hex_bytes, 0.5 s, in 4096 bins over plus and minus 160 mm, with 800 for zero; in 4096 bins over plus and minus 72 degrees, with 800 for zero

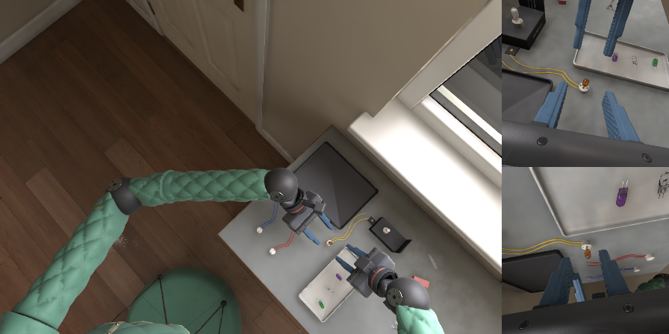R 244 956 -45, -41 82 40, -69 1 -72, 35. L 184 966 13, 59 57 -57, -70 0 -72, 46. Camera 1018, -2 98 21, 100 2 0

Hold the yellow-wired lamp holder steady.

7FD8058027F680280EAEA7F980881B80080080094F
